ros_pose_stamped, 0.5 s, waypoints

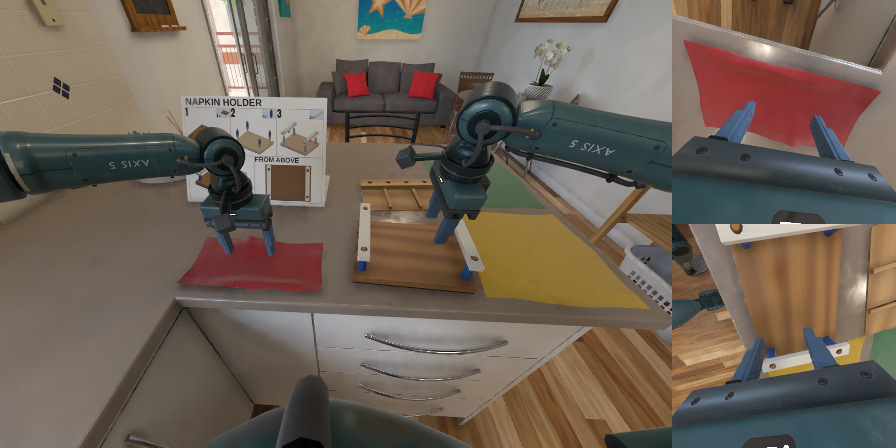R 451 -230 1032, 15 -2 -99, 98 -12 15, 54. L 488 138 965, -1 0 -100, 14 99 0, 78. Base. Head -5 40. Camera 114 -8 1327, 77 -7 -64, -9 -100 0
right_pose: {position: {x: 0.4506, y: -0.2295, z: 1.0315}, orientation: {x: 0.748, y: 0.659, z: 0.048, w: 0.056}}
right_gripper: {position: 0.0540}
left_pose: {position: {x: 0.4875, y: 0.1375, z: 0.9653}, orientation: {x: -0.072, y: -0.997, z: 0.002, w: 0.003}}
left_gripper: {position: 0.0775}
base: {forward: 0.0000, left: 0.0000, turn_left: 0.000}
head: {pan: -0.091, tilt: 0.691}

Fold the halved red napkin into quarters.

right_pose: {position: {x: 0.4506, y: -0.2293, z: 1.0316}, orientation: {x: 0.748, y: 0.659, z: 0.048, w: 0.056}}
left_pose: {position: {x: 0.5031, y: 0.1370, z: 0.9316}, orientation: {x: -0.080, y: -0.997, z: 0.002, w: 0.002}}
base: {forward: 0.0000, left: 0.0001, turn_left: 0.000}
